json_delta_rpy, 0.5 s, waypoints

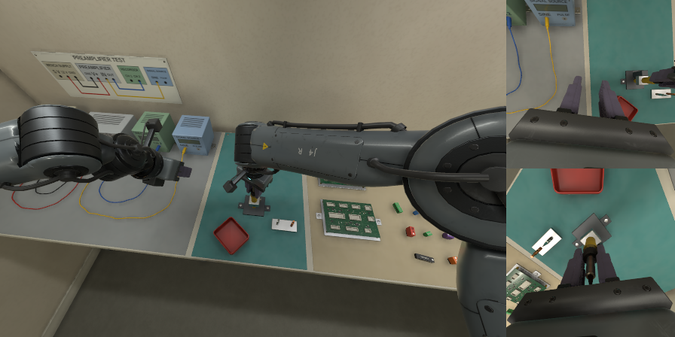R 522 35 130, 0 0 -100, 49 87 0, 24. L 511 246 233, 49 -10 -87, -20 -98 0, 32. Camera 232 8 665, 58 6 -81, 11 -99 0

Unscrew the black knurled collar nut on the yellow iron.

{"right": {"position": {"x": 0.1, "y": 0.1, "z": -0.2}, "rotation": {"roll": 0.0, "pitch": 0.0, "yaw": 2.2}, "grip": 0.41}, "left": {"position": {"x": -0.1, "y": -0.1, "z": -0.1}}}
